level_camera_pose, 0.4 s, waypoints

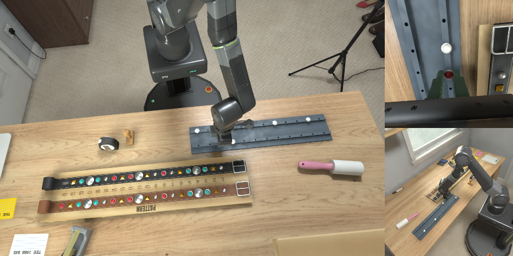R 70 880 365, 0 100 0, 9 0 -100, 17. Base. Camera 928, -5 90 43, 100 5 0
R517720341500600500509500400017 B500500500

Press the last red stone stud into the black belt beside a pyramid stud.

R502710337500600500509500400000
